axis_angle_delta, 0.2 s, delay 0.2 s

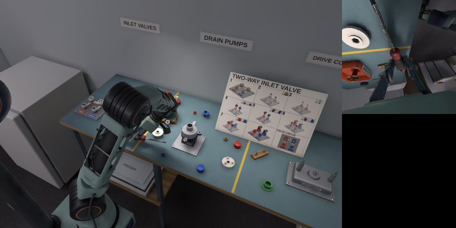R 413 87 61, -13 57 -81, -97 -23 0, 32. Base. Camera -159 -410 868, 65 35 -68, 46 -89 -2

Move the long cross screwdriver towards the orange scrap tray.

position: 6.7 4.9 3.5; rotation: 0.00 0.02 -1.00 19.7; gripper: 2.3
base: 0.0 0.0 0.0
